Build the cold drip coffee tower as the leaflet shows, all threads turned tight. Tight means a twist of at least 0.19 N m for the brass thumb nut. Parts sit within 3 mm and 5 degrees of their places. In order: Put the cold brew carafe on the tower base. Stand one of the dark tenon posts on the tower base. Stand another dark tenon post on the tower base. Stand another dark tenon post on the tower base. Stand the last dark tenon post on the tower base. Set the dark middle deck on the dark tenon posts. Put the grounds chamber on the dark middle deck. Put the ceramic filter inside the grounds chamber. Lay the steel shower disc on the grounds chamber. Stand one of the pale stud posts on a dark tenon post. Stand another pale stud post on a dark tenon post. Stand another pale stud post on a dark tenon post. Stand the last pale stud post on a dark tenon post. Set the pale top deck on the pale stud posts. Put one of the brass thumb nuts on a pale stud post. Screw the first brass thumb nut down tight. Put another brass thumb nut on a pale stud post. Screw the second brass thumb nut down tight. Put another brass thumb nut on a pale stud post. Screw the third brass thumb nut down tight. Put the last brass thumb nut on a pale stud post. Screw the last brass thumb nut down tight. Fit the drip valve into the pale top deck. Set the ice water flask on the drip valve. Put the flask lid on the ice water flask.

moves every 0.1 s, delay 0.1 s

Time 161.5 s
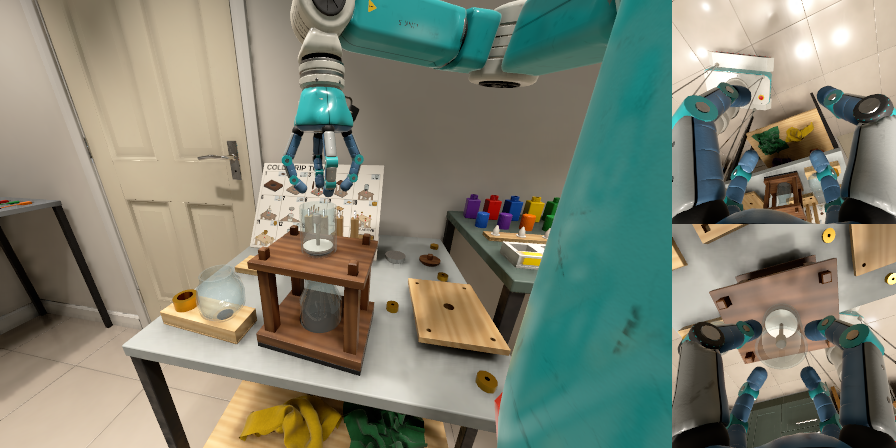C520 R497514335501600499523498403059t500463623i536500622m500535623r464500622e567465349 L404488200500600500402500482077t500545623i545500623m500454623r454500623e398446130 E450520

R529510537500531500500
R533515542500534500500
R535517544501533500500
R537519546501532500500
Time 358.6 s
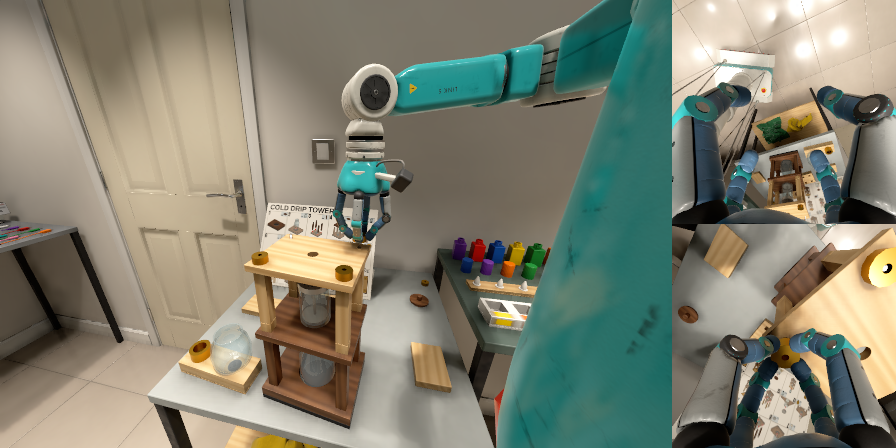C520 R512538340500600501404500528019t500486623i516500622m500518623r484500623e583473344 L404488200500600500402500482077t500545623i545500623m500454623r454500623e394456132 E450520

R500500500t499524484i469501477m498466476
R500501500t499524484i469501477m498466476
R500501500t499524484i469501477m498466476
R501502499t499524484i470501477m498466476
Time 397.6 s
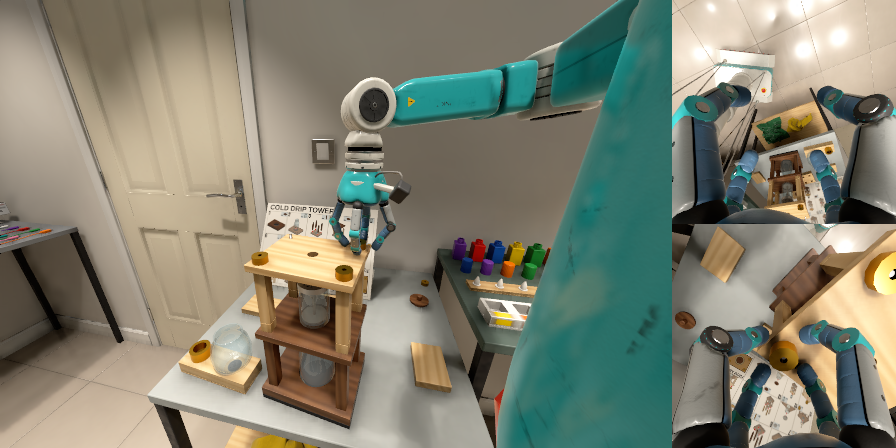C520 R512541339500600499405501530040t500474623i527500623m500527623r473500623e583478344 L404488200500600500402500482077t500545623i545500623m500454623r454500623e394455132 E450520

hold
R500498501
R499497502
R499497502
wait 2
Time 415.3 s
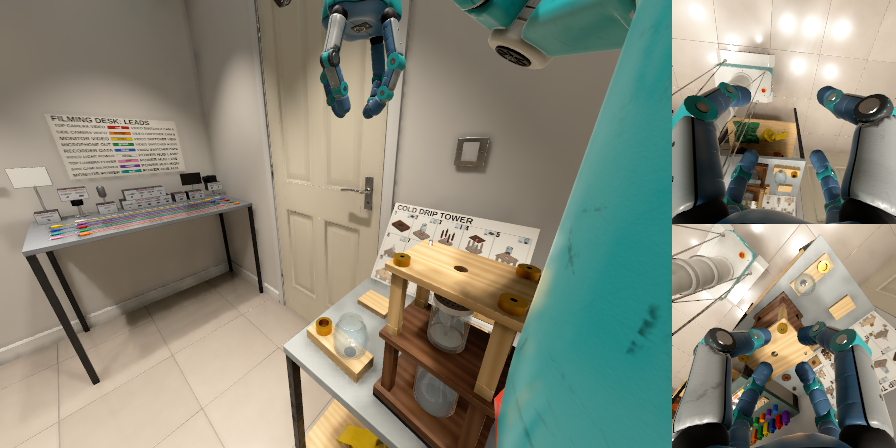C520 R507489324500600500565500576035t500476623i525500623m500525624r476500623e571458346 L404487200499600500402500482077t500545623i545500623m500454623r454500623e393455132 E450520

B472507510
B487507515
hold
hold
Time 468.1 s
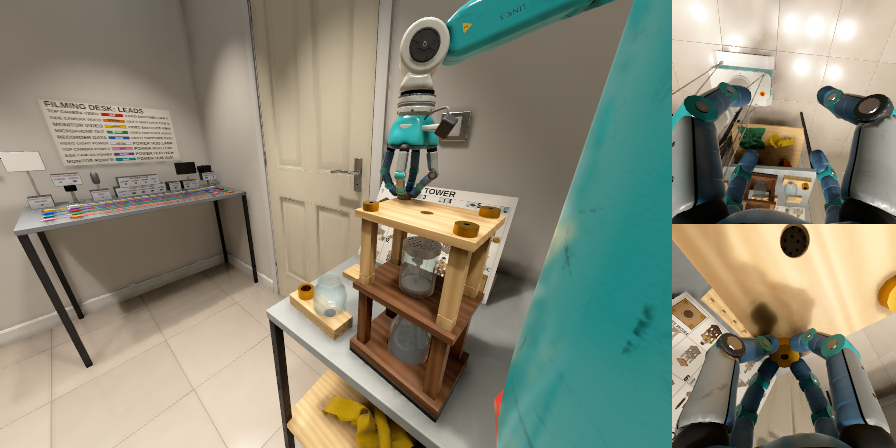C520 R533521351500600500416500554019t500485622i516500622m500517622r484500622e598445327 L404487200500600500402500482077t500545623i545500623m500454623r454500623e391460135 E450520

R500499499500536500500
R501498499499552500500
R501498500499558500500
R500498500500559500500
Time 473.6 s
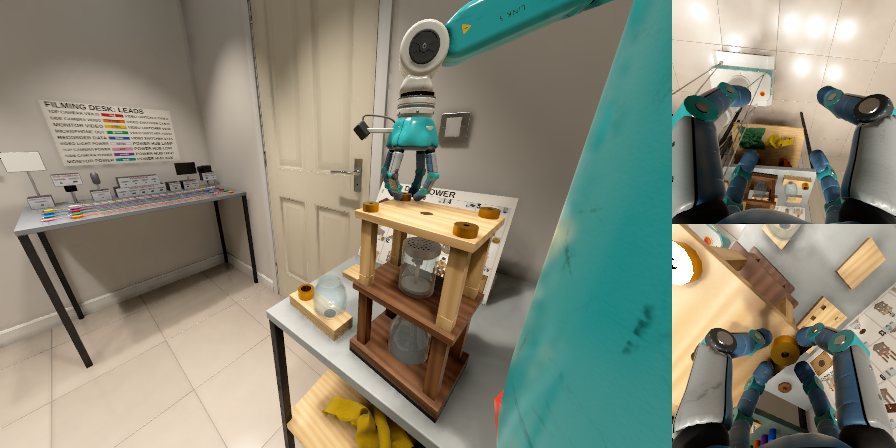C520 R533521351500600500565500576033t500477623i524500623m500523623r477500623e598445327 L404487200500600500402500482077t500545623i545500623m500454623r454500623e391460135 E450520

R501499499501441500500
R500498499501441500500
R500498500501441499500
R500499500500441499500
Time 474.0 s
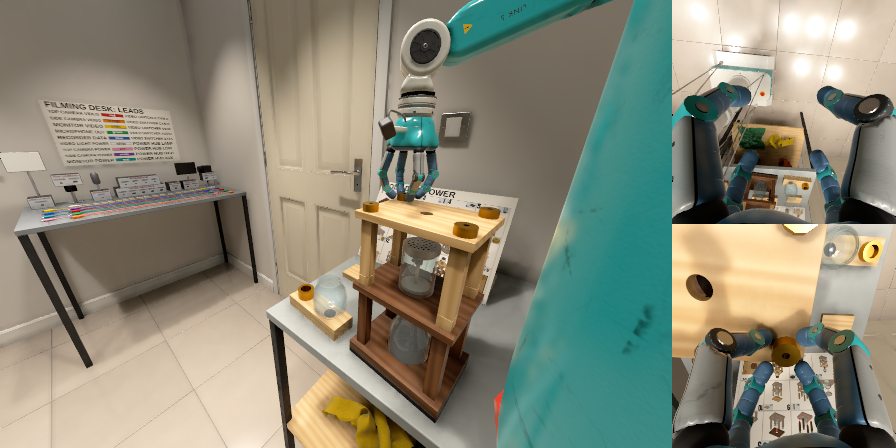C520 R533521351500600500485500599033t500477623i524500623m500523623r477500623e598445327 L404487200500600500402500482077t500545623i545500623m500454623r454500623e391460135 E450520

R501499500500441500500
R501499499500454500500
R500499499501478500500
R500499500500494500500
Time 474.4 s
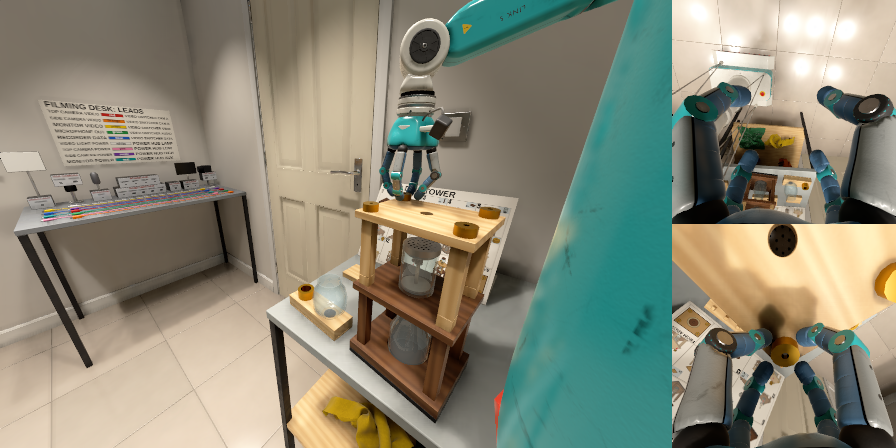C520 R533521351500600500418500557033t500477623i524500623m500523623r477500623e598445327 L404487200500600500402500482077t500545623i545500623m500454623r454500623e391460135 E450520

hold
hold
hold
Rt500504500i495500500m500495500r505500500
hold
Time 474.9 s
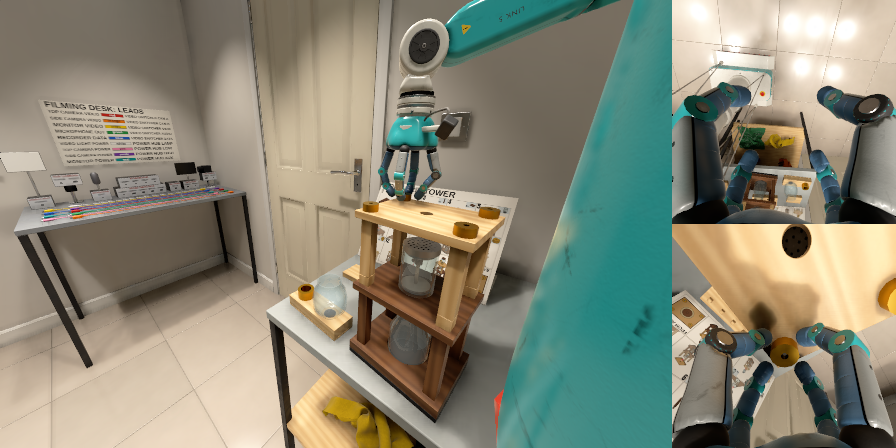C520 R533521351500600500415500553033t500477623i523500623m500523623r477500623e598446328 L404487200500600500402500482077t500545623i545500623m500454623r454500623e391460135 E450520

Ri495500500m500495500
Rt500504501i495500500m500495500r505500500
Rt500504501i495500500m500495500r505500500
Rt500504500i495500500m500500499r503500500
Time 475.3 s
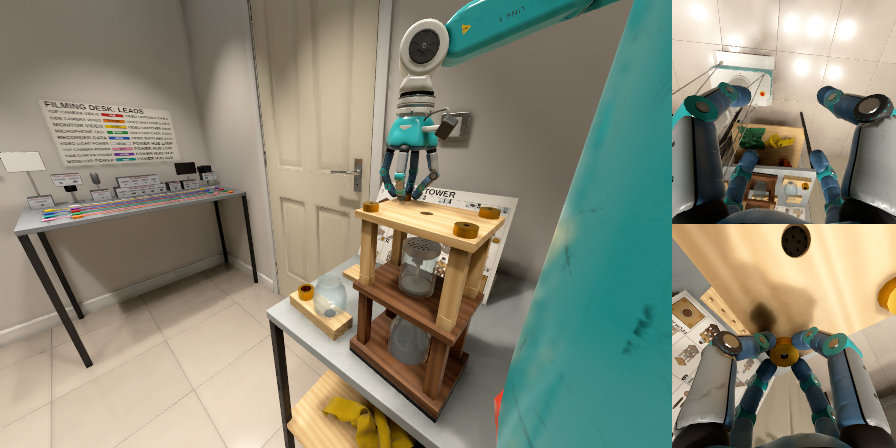C520 R533521351500600500415500553024t500482623i518500624m500519624r481500623e598446328 L404487200500600500402500482077t500545623i545500623m500454623r454500623e391460135 E450520

Rt500506497i491500496m500490496r509500496
Rt500518488i473500482m500472482r527500482
Rt500528479i461500466m500459466r540500466
Rt500531476i459500460m500457460r542500461
R501498499500513500500t500530477i459500461m500458461r541500462
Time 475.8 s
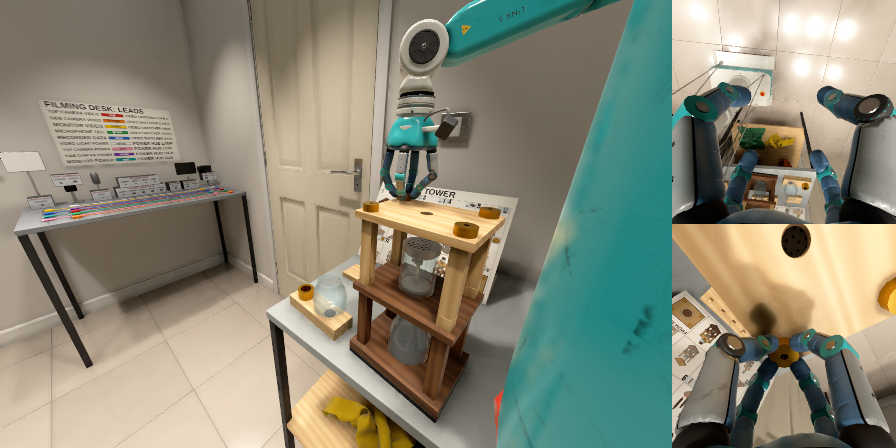C520 R533521351500600500415500553019t500485622i516500623m500517623r484500622e598446328 L404487200500600500402500482077t500545623i545500623m500454623r454500623e391460135 E450520

R501498499500536500500t500529477
R500498499500552500500i460500462
R500498499500558500500
R501498500499559500500
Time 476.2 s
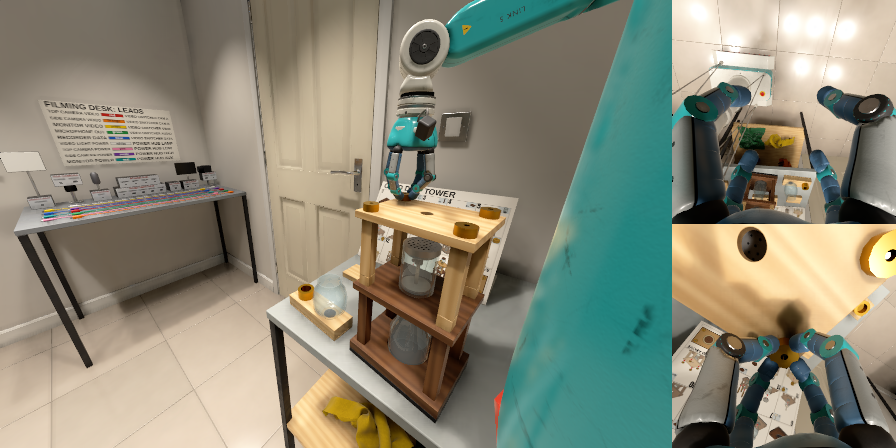C520 R533521351500600500447500585018t500485622i515500622m500517623r484500622e598445327 L404487200500600500402500482077t500545623i545500623m500454623r454500623e391460135 E450520

R501498500499559500500
R501498499499559500500
R500498499500559500500
R501498499500559500500
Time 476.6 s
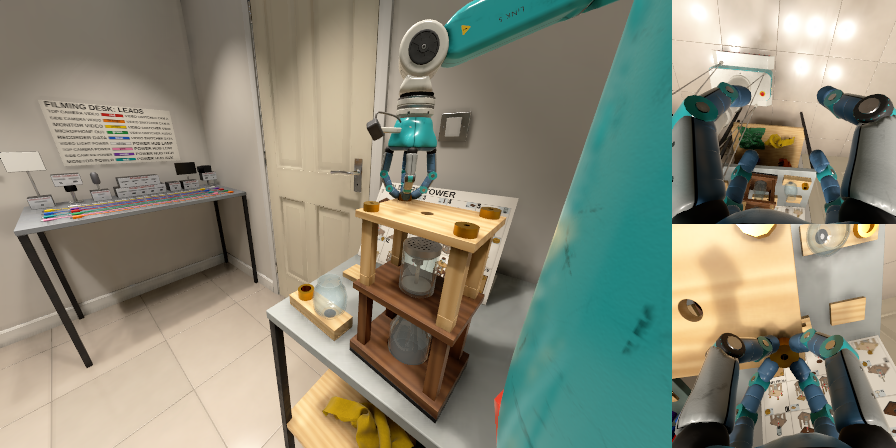C520 R533521351500600500530500595018t500485622i515500622m500517623r484500622e598445328 L404487200500600500402500482077t500545623i545500623m500454623r454500623e391460135 E450520

R501498499499558501500
R501498499499559501500
R500498499499559500500
R500498499500558500500
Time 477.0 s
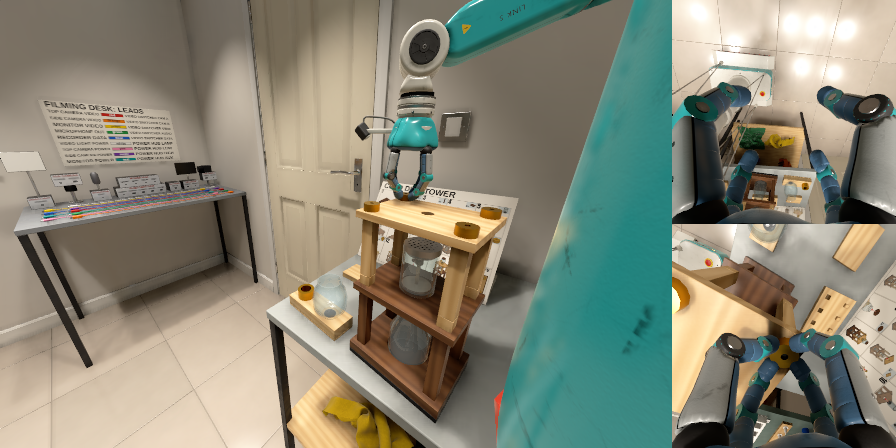C520 R533521351500600500592500538018t500485622i516500622m500517623r484500622e598445327 L404487200500600500402500482077t500545623i545500623m500454623r454500623e391460135 E450520

R500498499500558500500
R501498499500533501500
R501498499500487501500
R500497499500454500500
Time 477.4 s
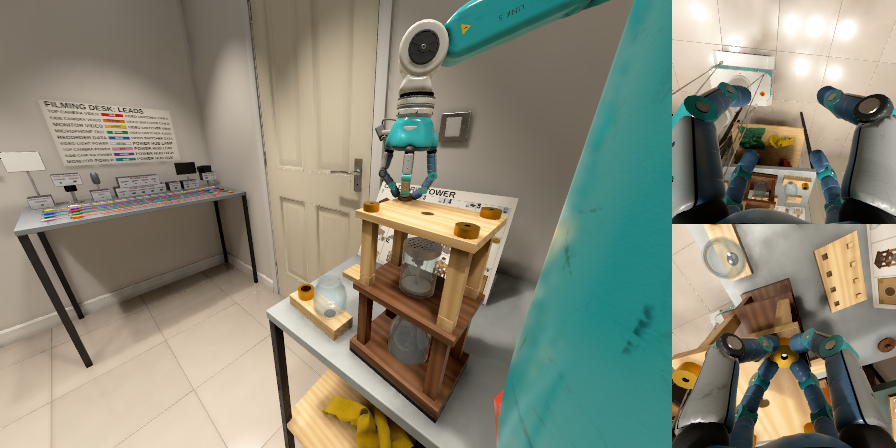C520 R533521351500600500595500467018t500485622i515500622m500517623r484500622e597444327 L404487200500600500402500482077t500545623i545500623m500454623r454500623e391460135 E450520

R500498499500442500500
R500498500501454500500
R501498500501477500500
R500499499
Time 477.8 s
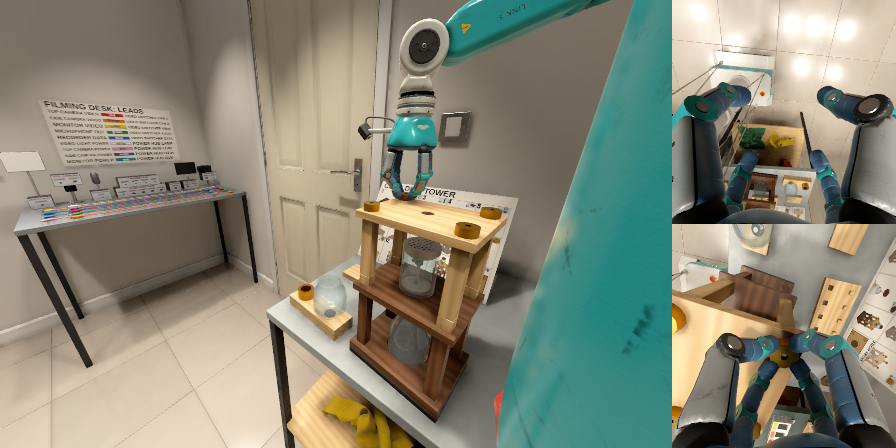C520 R533521351500600500594500535018t500485622i515500622m500517623r484500622e598445327 L404487200500600500402500482077t500545623i545500623m500454623r454500623e391460134 E450520

R500502499
R501503499
R501503499
R501503499499513500500
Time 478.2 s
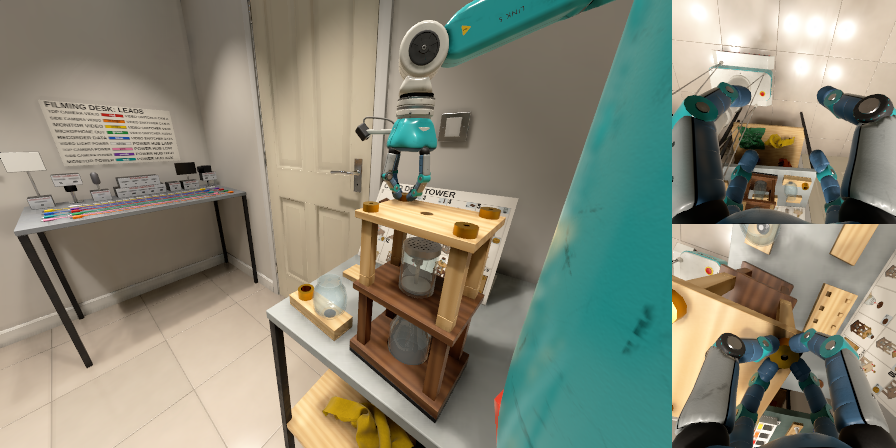C520 R533522351500600501592500540018t500485622i515500622m500517622r484500622e598445327 L404488200500600500402500482077t500545623i545500623m500454623r454500623e391460135 E450520

R501503499499536500500
R501503499499553500500
R501503499499559500500
R502503499499560501500
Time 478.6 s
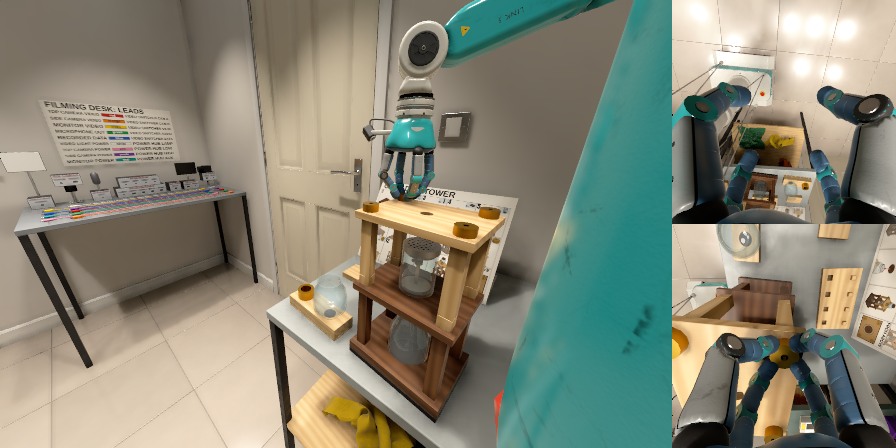C520 R533522351500600501600500497018t500485622i515500622m500517622r484500622e597445328 L404488200500600500402500482077t500545623i545500623m500454623r454500623e391460135 E450520

R502503499499560501500
R501503499498560500500
R501503499498560500500
R501503499499560500500
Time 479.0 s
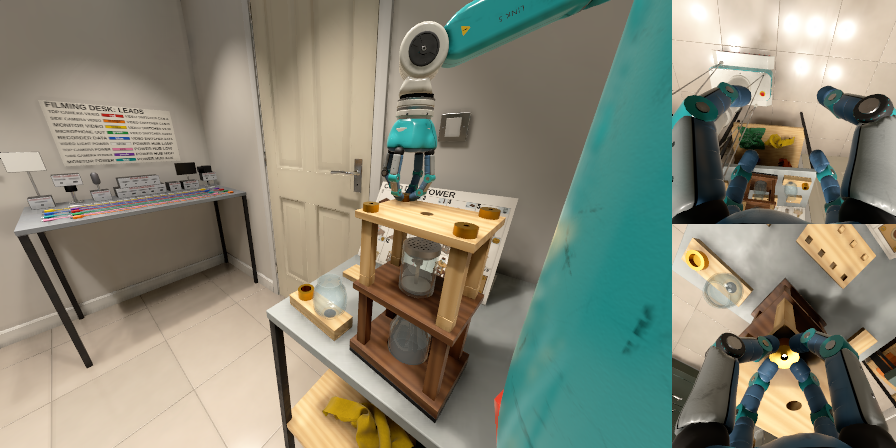C520 R533522352500600500562500422018t500485622i515500622m500516622r484500622e597445328 L404488200500600500402500482077t500545623i545500623m500454623r454500623e391460135 E450520

R501503498499560500500
R501503498499560501500t500529478i460501462r541501462
R501503499499560500500i460501462r541501462
R501503499499560500500i460501462r541501462
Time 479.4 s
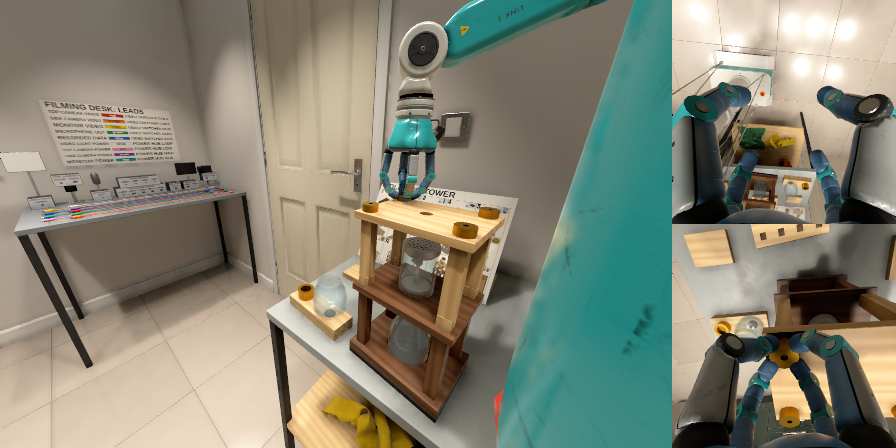C520 R533522352500600500479500402018t500485622i515500622m500516622r484500622e597444327 L404488200500600500402500482077t500545623i545500623m500454623r454500623e391460135 E450520

R501503499499560500500i460501462r541501462
R501501498499547500500i460501462r541501462
R501500499499524500500i460501462r541501462
R501499499i460501462r541501462
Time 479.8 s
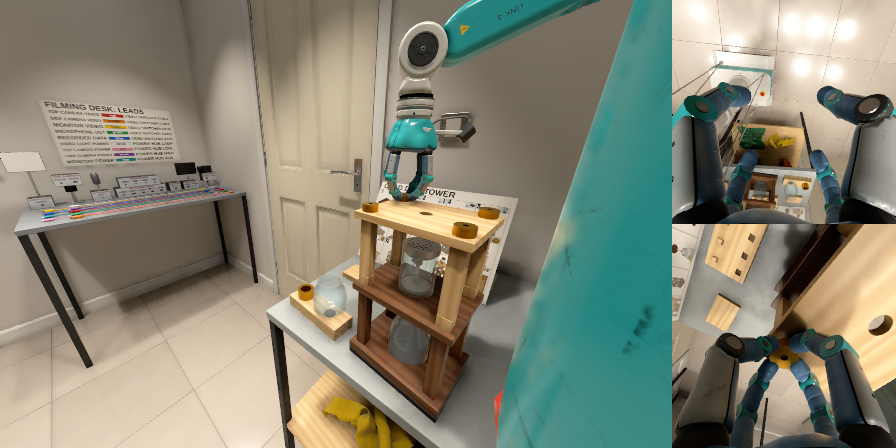C520 R533522351500600500416500446018t500485622i515500622m500516622r484500622e596443327 L404488200499600500402500482077t500545623i545500623m500454623r454500623e391460135 E450520

Ri460501462r541501462
Ri460502462r541502462
Ri460502462r541502462
Ri460502462r541502462
R500499499500504500500i460502462r541502462
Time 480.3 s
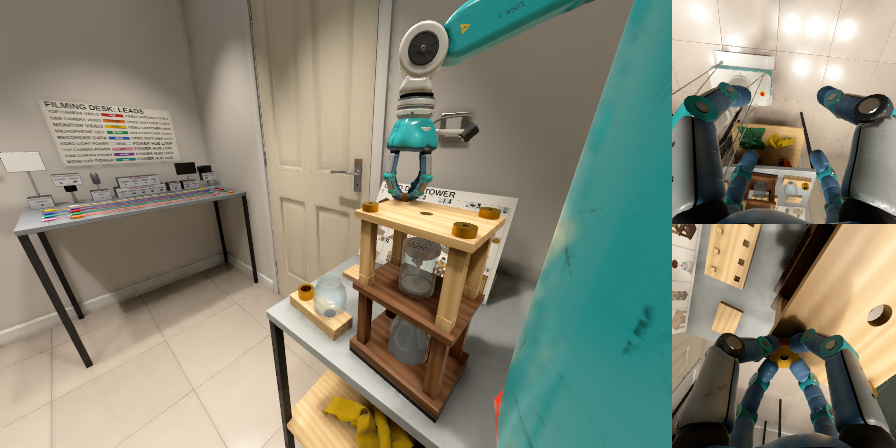C520 R533522351500600500413500451018t500485622i515500622m500516622r484500622e596443327 L404487200500600500402500482077t500545623i545500623m500454623r454500623e391460135 E450520

R500499499500510500500i460502462r541502462
R501499500500513500500i460502462r541502462
R501499500500514500500i460502462r541502462
R500499500500512500500i460502462r541502462
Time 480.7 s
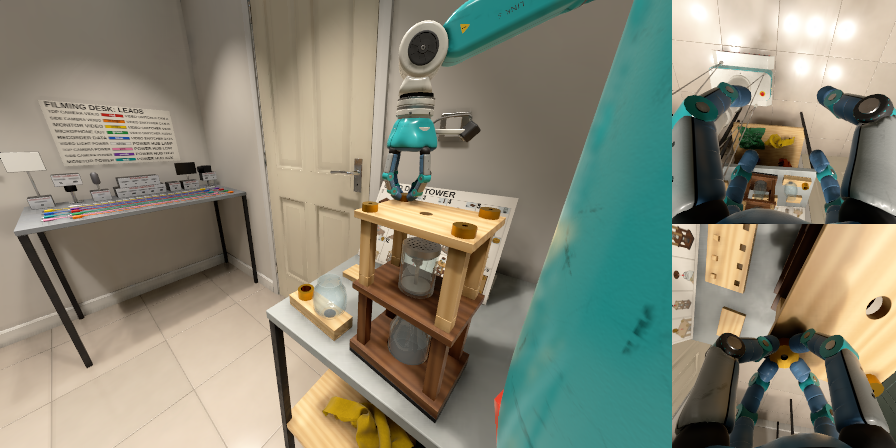C520 R533522351500600500408500461018t500485622i515500622m500516622r484500622e596442327 L404487200499600500402499482077t500545623i545500623m500454623r454500623e391460135 E450520

Ri460502462r541502462
Ri460502462r541502462
Ri460502462r541502462
Ri460502462r541502462
Ri460502462r541502462
Rt500528479i460502462r541502462
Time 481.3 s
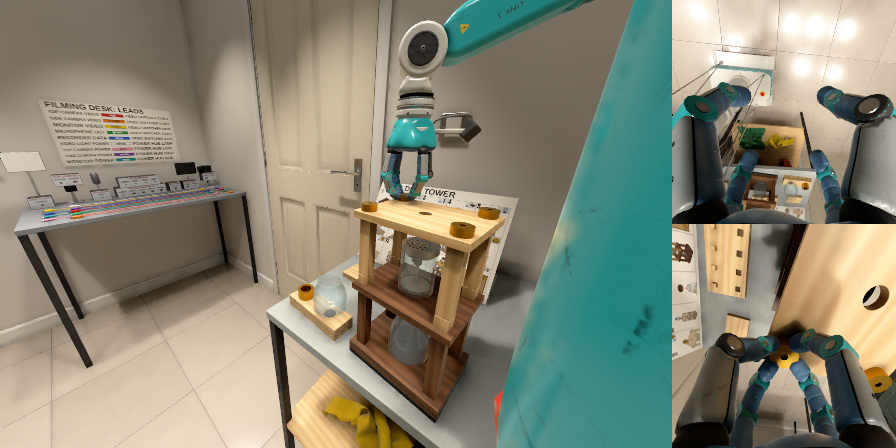C520 R533522351500600500404500470018t500485622i515500622m500516622r484500622e596443327 L404487200499600500402499482077t500545623i545500623m500454623r454500623e391460135 E450520

R500500500i460502462r541502462
Ri460502463r541502462
Ri460502463m499459462r541502462
Ri460502463r541502462
Ri460502462r541502462
R501500499500502500500i460502463r541502462
R501500499500507500500i460502463r541502462
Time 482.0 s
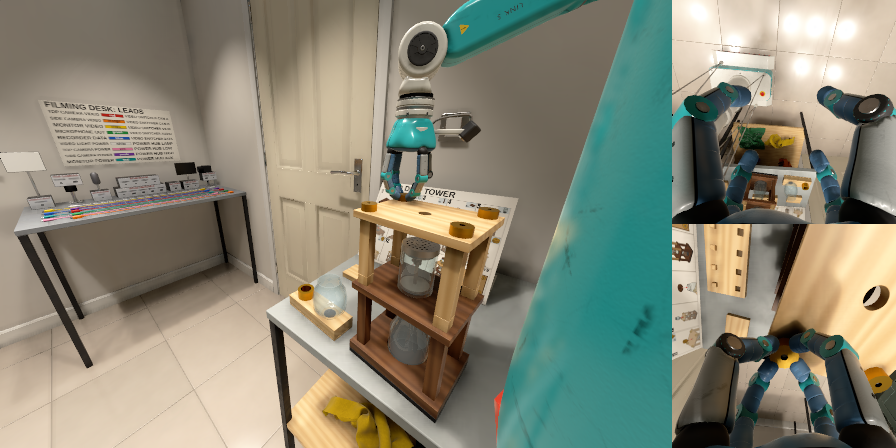C520 R533522351500600500404500471018t500485622i515500622m500516622r484500622e596443327 L404487200499600500402499482077t500545623i545500623m500454623r454500623e391460135 E450520

R500500499500512500500i460502463r541502462
R500500500500515500500i460502462m499458461r541502461
R501500500500514500500i460502462m499458461r541502461
R501500499500509500500i460502462m499458461r541502461
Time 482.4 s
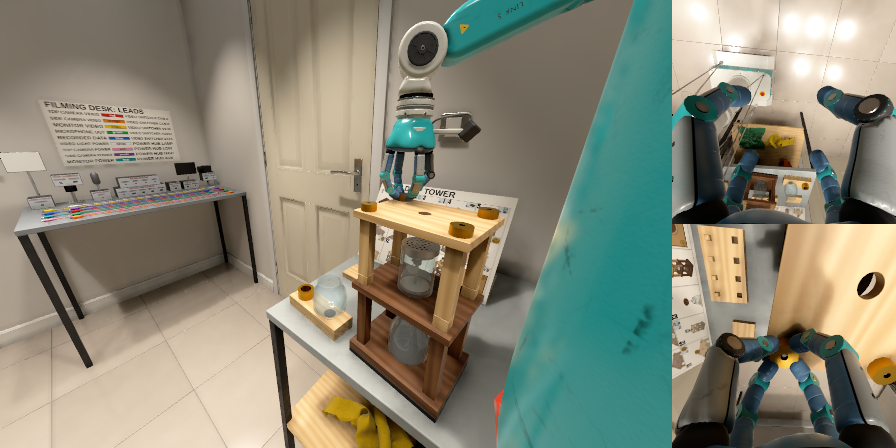C520 R533522351500600500401500486018t500485622i515500622m500516622r484500622e596443327 L404487200499600500402499482077t500545623i545500623m500454623r454500623e391460135 E450520

R500500499i460502462m499458461r541502461
Ri460502462m499458461r541502461
Ri460502462m499458461r541502461
Rt500522485i466502474m499465473r534502473
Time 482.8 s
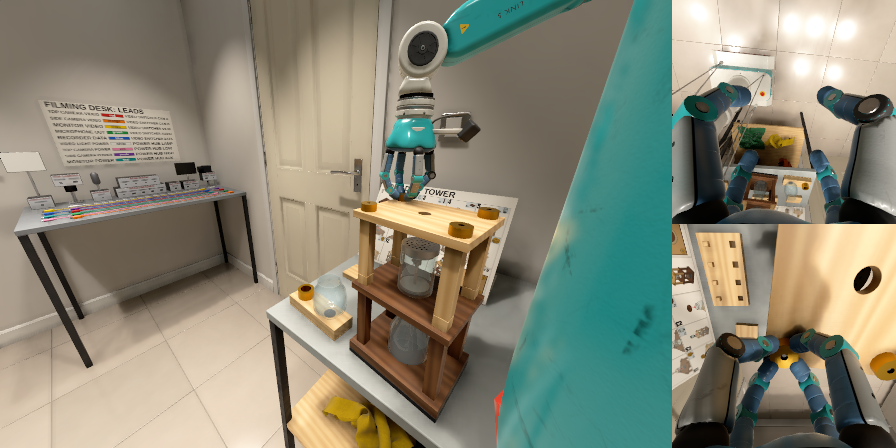C520 R533522351500600500400500490018t500485622i515500622m500516622r484500622e596442327 L404487200499600500402499482077t500545623i545500623m500454623r454500623e391460135 E450520

Rt500508496i487501493m500486493r514501493
Rt500499500i501500500m500501500r499500500
Rt500498500i502500500m500502500r498500500
Rt500497500i502500500m500503500r498500500
Rt500497500i503500500m500503500r497500500
Rt500494500i507500500m500506500r494500500
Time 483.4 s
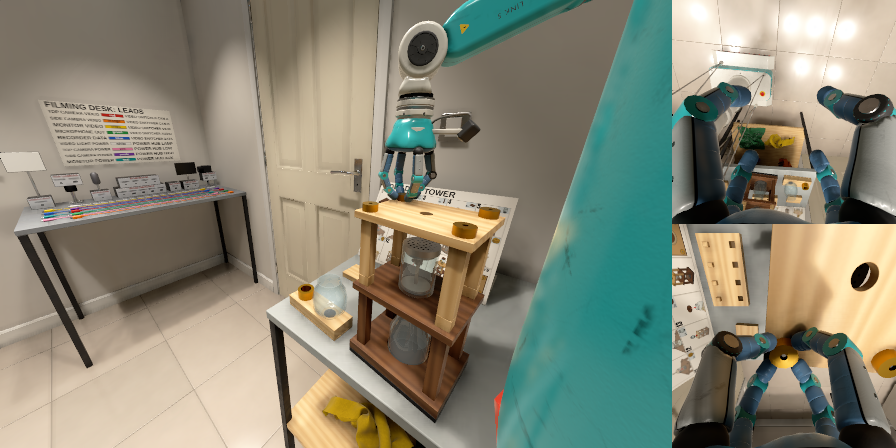C520 R533522351500600500400500491024t500482622i518500623m500519623r481500623e596442327 L404487200500600500402500482077t500545623i545500623m500454623r454500623e391460135 E450520

Rm500505500
Rr496500500
Rt500499500
R501498500t500499500
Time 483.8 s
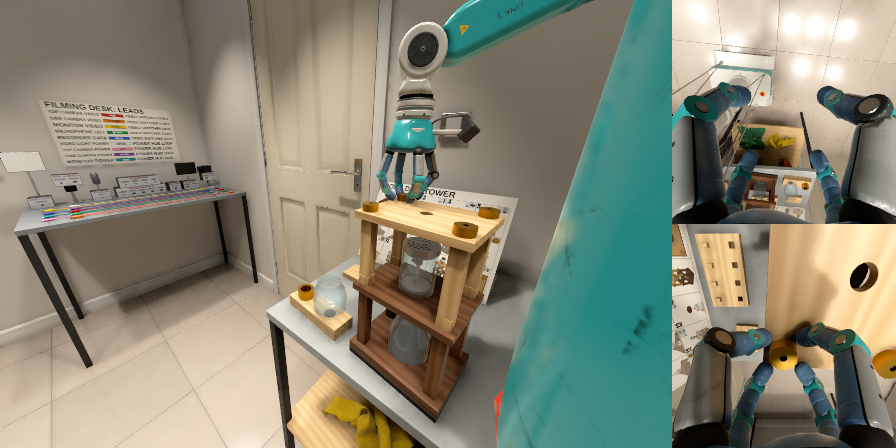C520 R533522351500600500400500492035t500476622i524500623m500524623r476500623e596443327 L404487200500600500402500482077t500545623i545500623m500454623r454500623e391460135 E450520

R501495500t500499500
R500490500t500500501
R500485499t500500501
R500482499
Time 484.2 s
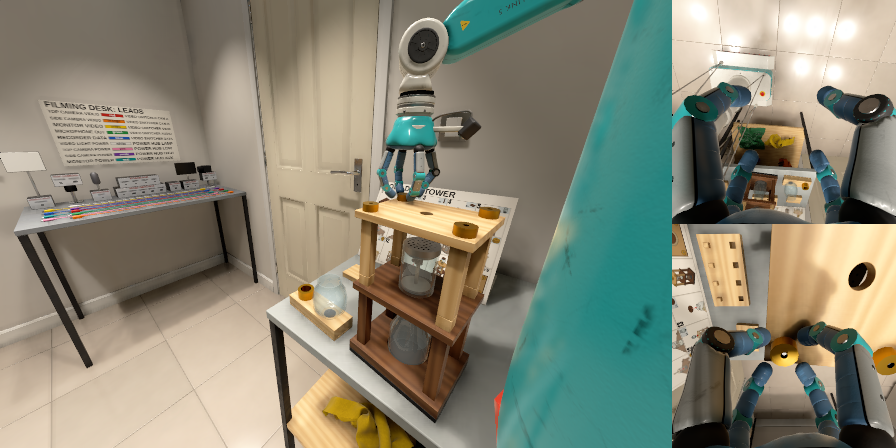C520 R533520351500600500400500492036t500475622i525500623m500525623r475500623e596441326 L404487200500600500402500482077t500545623i545500623m500454623r454500623e391460135 E450520

R501481500
R501482500
R501488499
hold
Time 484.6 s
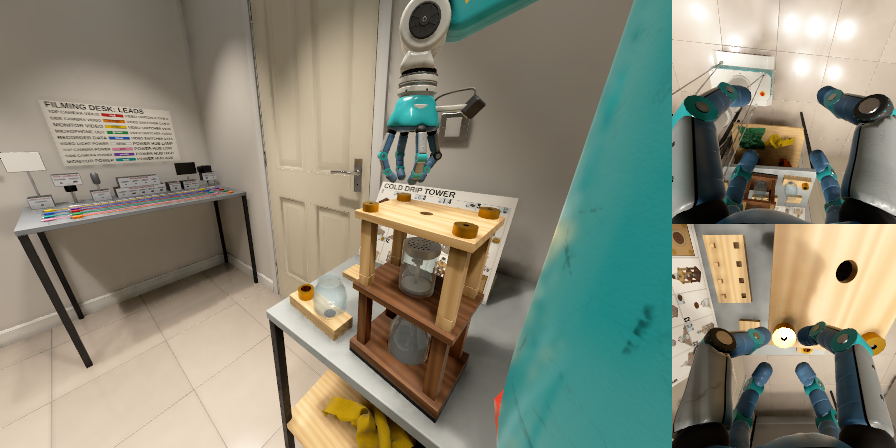C520 R533513351500600500400500492036t500475623i525500623m500525623r475500623e596436323 L404487200500600500402500482077t500545623i545500623m500454623r454500623e391460135 E450520

hold
hold
Re504508503
Re507515506
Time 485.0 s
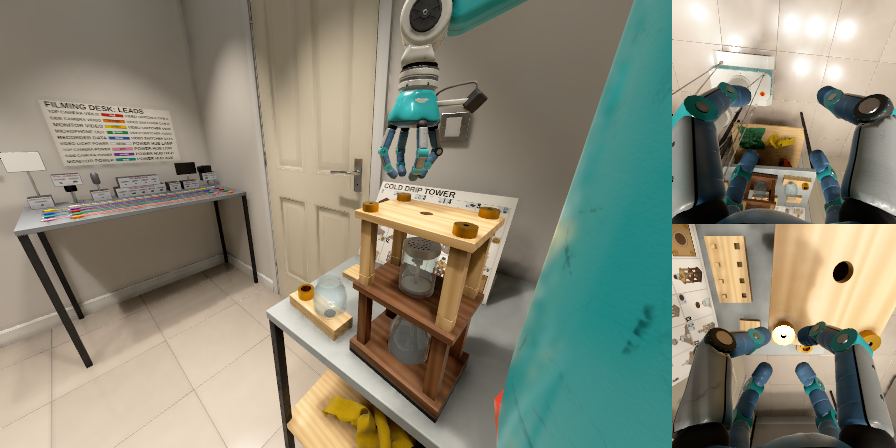C520 R533512351501600500400501492036t500475623i525500623m500525623r475500623e596435322 L404487200500600500402500482077t500545623i545500623m500454623r454500623e391460135 E450520

Re508516506
Re506514505
Re505512505
Re504510504
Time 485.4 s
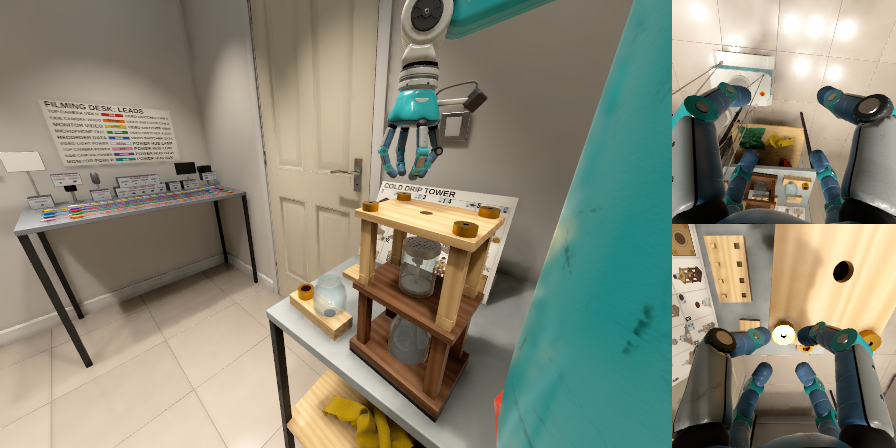C520 R533512351500600500400500492036t500475623i525500623m500525623r475500623e598441325 L404487200500600500402500482077t500545623i545500623m500454623r454500623e391460135 E450520

R500499500
Re502508503
hold
Re502506502
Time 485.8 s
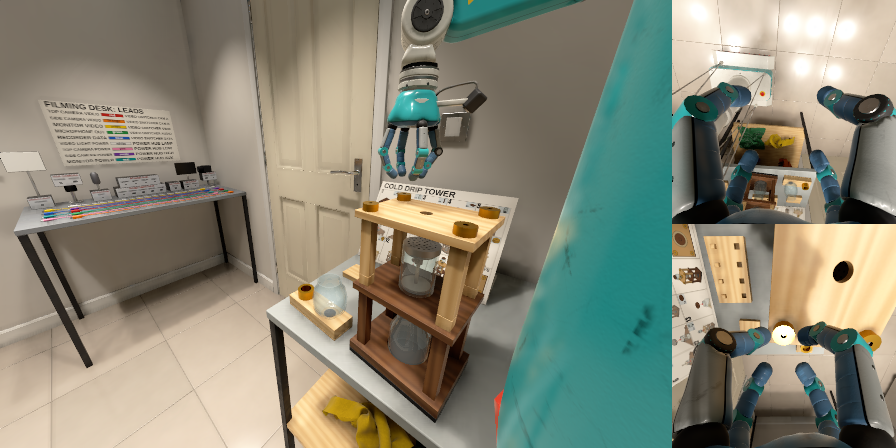C520 R533512351500600500400500492036t500475623i525500623m500525623r475500623e600445326 L404487200500600500402500482077t500545623i545500623m500454623r454500623e391460135 E450520

hold
Re502505502
hold
hold
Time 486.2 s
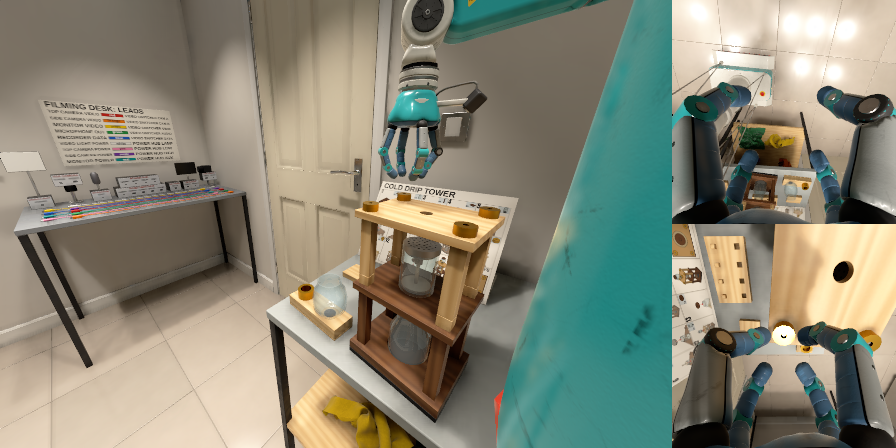C520 R533512351500600500400500492036t500475623i525500623m500525623r475500623e600447327 L404487200500600500402500482077t500545623i545500623m500454623r454500623e391460135 E450520

Re500505502
hold
hold
Re501504501
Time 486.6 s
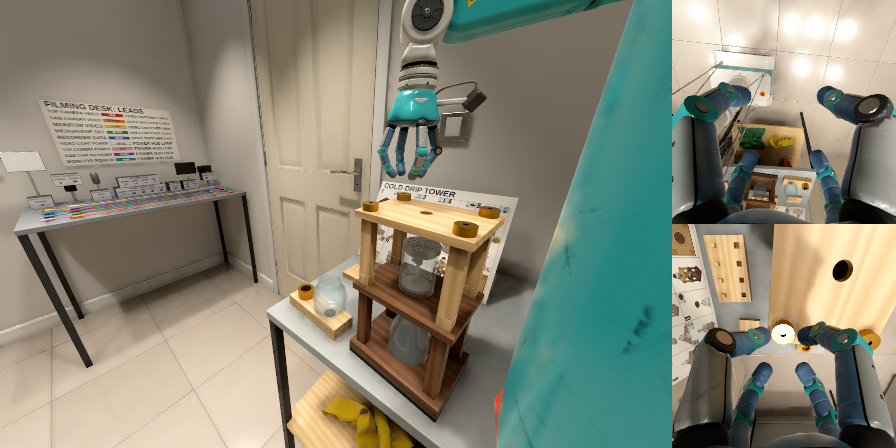C520 R533512351500600500400500492036t500475623i525500623m500525623r475500623e600449327 L404487200500600500402500482077t500545623i545500623m500454623r454500623e391460135 E450520

hold
hold
hold
hold
R499490500t500495500i504500500m500504500r496500500
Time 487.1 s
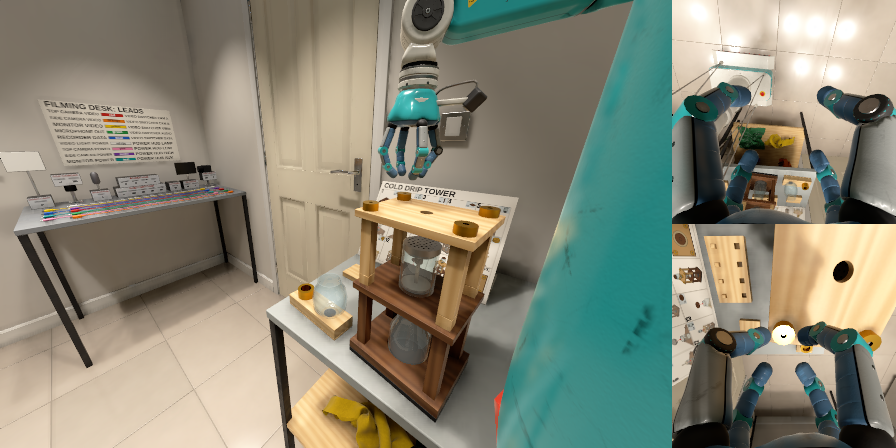C520 R533512351500600500400500492036t500475623i525500623m500525623r475500623e601449328 L404487200500600500402500482077t500545623i545500623m500454623r454500623e391460135 E450520

R496483501t500489500i511500500m500511500r489500500
R486490505500496500500
R476503509500490500500
R472511511500480500500
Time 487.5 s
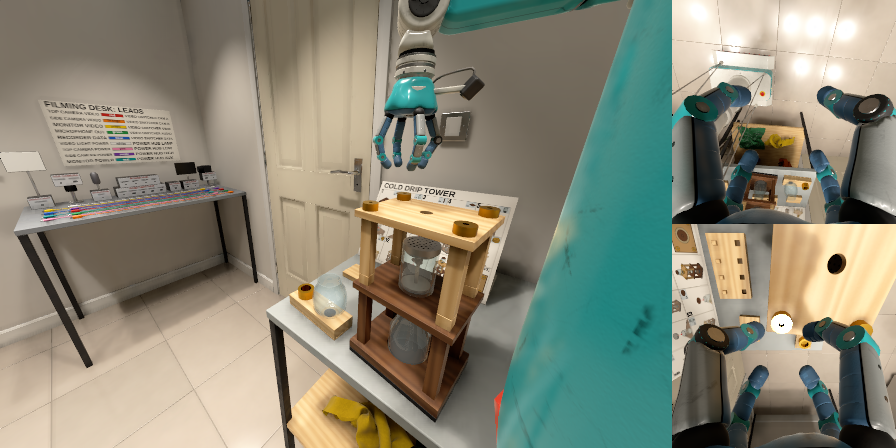C520 R530508352500600500401500490052t500467623i532500623m500532623r468500623e598449330 L404487200499600500402499482077t500545623i545500623m500454623r454500623e391460135 E450520

R473513511500471500500
R471516511501465500500
R466519512501463501500
R462522514501463500500
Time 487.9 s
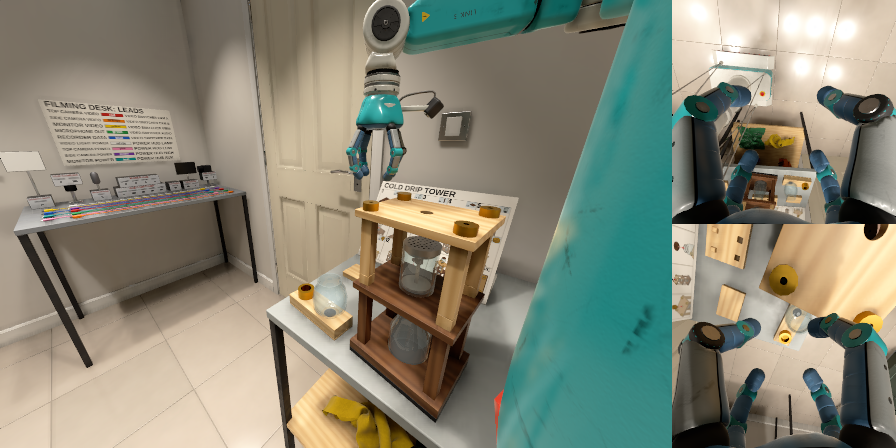C520 R518514357500600500412500452058t500464623i536500623m500536623r464500623e587452338 L404487200499600500402499482077t500545623i545500623m500454623r454500623e391460135 E450520

R459524516501463500500e460513519
R460526515501464500500
R463526514501463501500
R468527512500463500500
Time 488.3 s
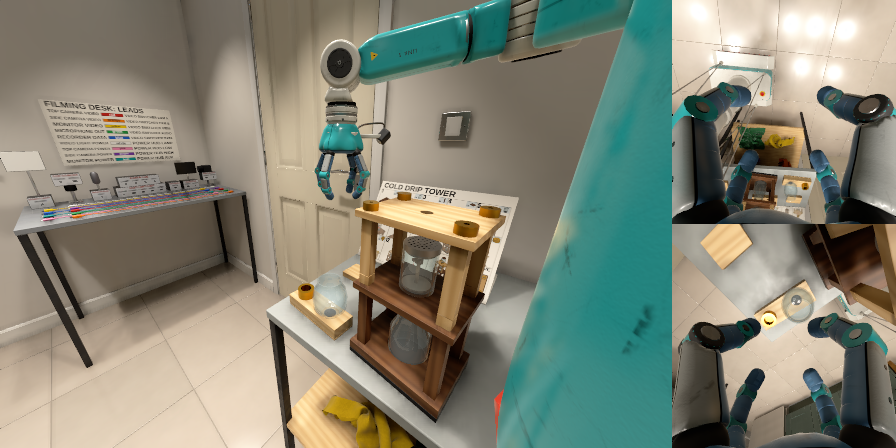C520 R501525364500600500450500413058t500464623i536500623m500536623r464500623e570458347 L404487200499600500402499482077t500545623i545500623m500454623r454500623e391460135 E450520

R471528511501465500500
R473534510501473501500
R475540510501481501500
R481549507501490500500
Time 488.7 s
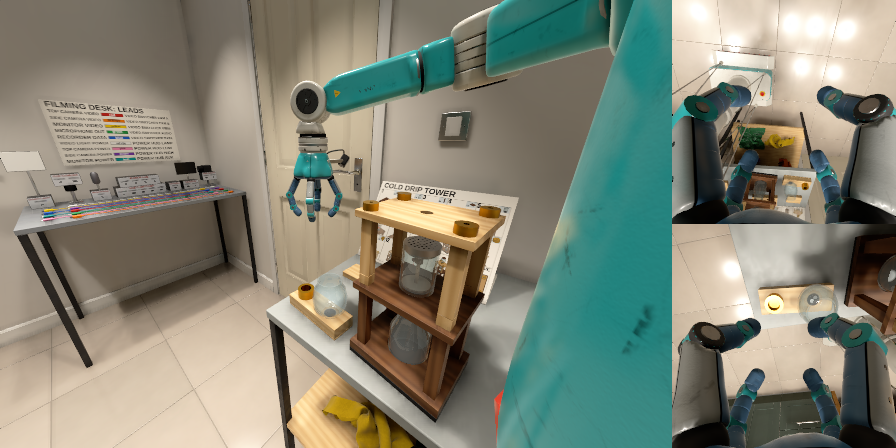C520 R488538369500600500497500400058t500464623i536500623m500536623r464500623e555467350 L404487200499600500402499482077t500545623i545500623m500454623r454500623e391460135 E450520

R487553505
R494552502
R499547500
R501540500
